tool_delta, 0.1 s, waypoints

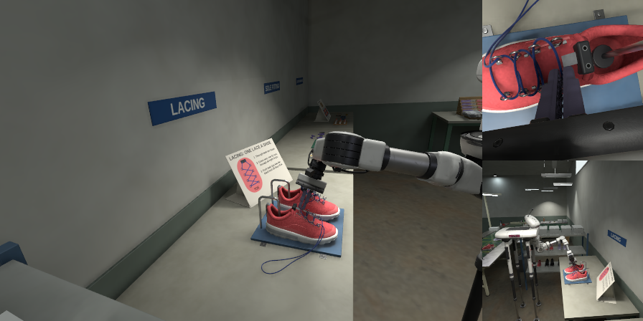R 204 502 869, -43 85 -29, -87 -31 39, 4. Base. Camera 639, -3 32 95, 100 9 0

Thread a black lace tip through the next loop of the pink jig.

R501500500501501499511 B500499500
